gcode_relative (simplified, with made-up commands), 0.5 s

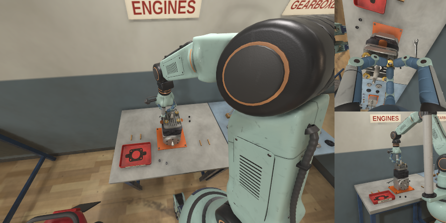R 447 154 257, -1 0 -100, 95 -31 -1, 14, tips 0 -15 133, 12 9 133, -14 7 133. Base. Head -8 50. Camera 47 199 744, 64 -9 -77, -14 -99 0

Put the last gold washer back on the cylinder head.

G91 G1 X0.1 Y0.0 Z-9.6 A0.0 B0.0 C0.0 S0.0
